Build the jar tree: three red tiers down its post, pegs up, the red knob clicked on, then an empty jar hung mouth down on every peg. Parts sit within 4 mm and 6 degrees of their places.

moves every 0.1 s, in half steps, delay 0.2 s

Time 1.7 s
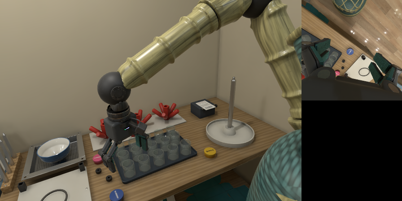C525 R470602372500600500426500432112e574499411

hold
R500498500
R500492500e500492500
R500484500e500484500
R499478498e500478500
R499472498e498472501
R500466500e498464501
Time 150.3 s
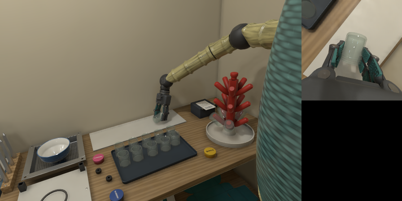C525 R500658527476594476429499570050e602540490

hold
hold
R499500498499500498516
hold
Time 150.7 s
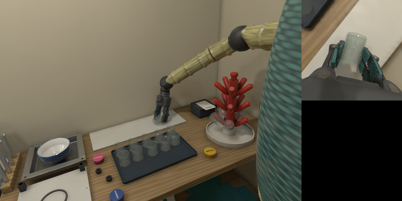C525 R500660527475594476429499570050e601541489

hold
hold
R500498500502500499500
R499496498505500496500
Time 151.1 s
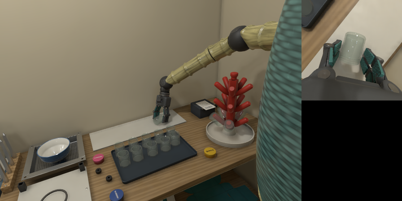C525 R499660527476594476429500570066e601541489

R496496495510500491500
R494496493514500484500
R491496490519500480500
R489496491525500477500
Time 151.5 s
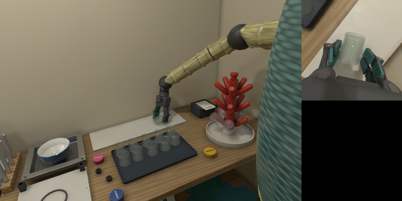C525 R499660527479596480429499570066e599539489

R492496492526500474500
R491494490526500474500
R490496488526498474500
R491498490526500474500
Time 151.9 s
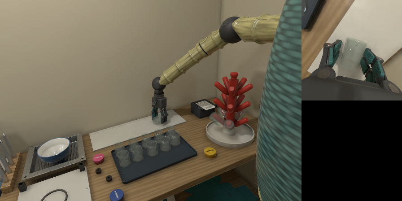C525 R497659525495600496429499570066e588529488

R491498490525500477500
R491498490523500477500
R492498494517500481500e436488472
R495500495511500487500
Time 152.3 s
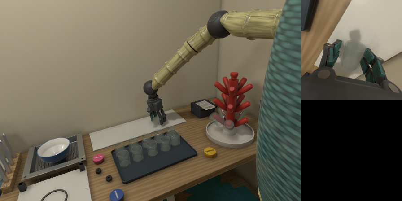C525 R496659523514598515428499570066e572522483

R497500497507500494500
hold
R502498499502500499500
R499500498500500500475
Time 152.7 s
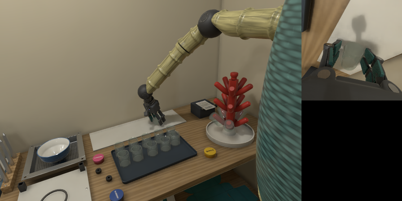C525 R494659522523594524428500570066e562521479

hold
hold
R502498499
hold
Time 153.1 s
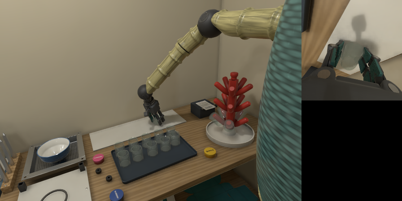C525 R494659522523594525428499570051e562521479

hold
hold
R499486498
R499470498499500498500
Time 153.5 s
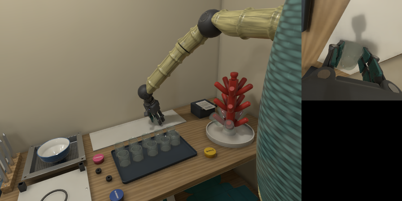C525 R494659522523594525428499570051e562521479

R499450498498494492500
R500438492496490485500
R498438480494484477500
R499448467492480473500
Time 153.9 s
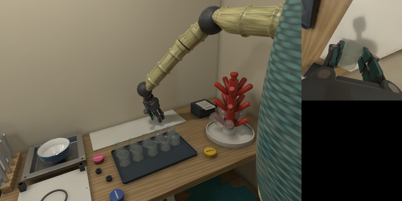C525 R494653522525594524427502568051e563516479

R502456454491478469500
R501462446491478469500
R506466438491480469500
R512472432491478469500
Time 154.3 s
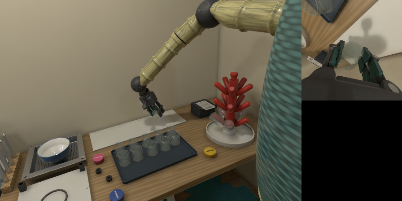C525 R495641515539589524420520557051e559510476

R517474427489478470500
R520476424489478470500
R527480420491478469500e463478473
R535482418491478469500e465476472
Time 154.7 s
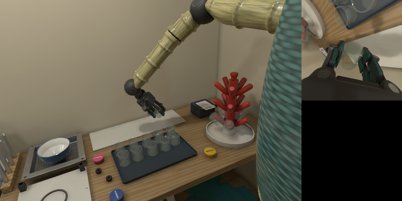C525 R497635501553581526418541541051e552505472

R541482418489478470500
R550486418489480470500
R558488419491478469500
R563488422491478469500
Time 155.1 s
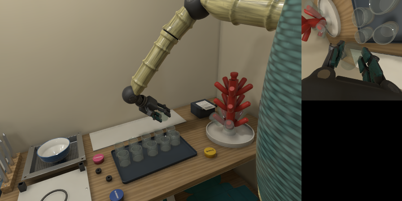C525 R504630483565569531424561523051e546499466

R570488424491478469500
R577490427489478470500
R583492433490478472500
R587494440492478471500
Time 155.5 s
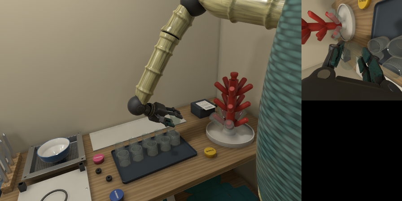C525 R516628468572558538435575509051e541496463

R591494446492478471500
R594494451492480471500
R596494459492480471500
R600496464492478471500
